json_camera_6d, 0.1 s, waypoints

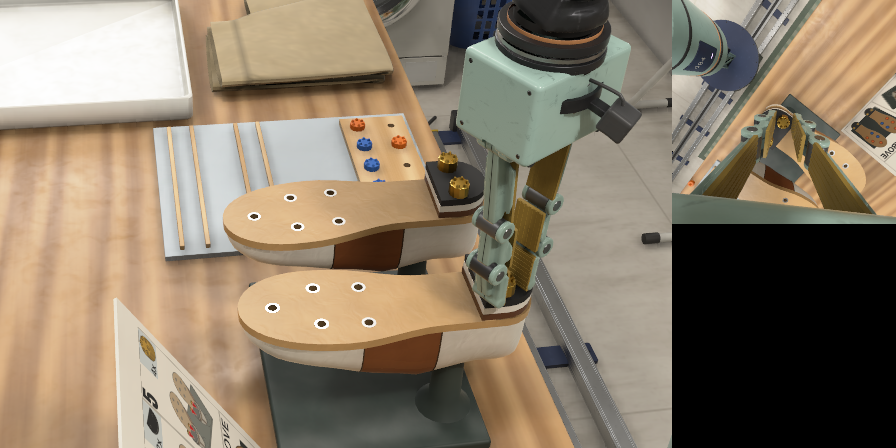R 161 44 1026, -5 79 62, -75 37 -54, 29. Base. Camera 1737, 5 -78 -62
{"arm": {"position": [0.161, 0.044, 1.026], "rotation": [0.655, 0.491, -0.575, -0.754, 0.374, -0.539], "gripper": 0.029}, "base": [0.000, 0.000, 0.000]}

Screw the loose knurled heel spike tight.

{"arm": {"position": [0.162, 0.044, 1.026], "rotation": [0.940, 0.247, -0.236, -0.338, 0.566, -0.752], "gripper": 0.029}, "base": [0.000, 0.001, 0.000]}
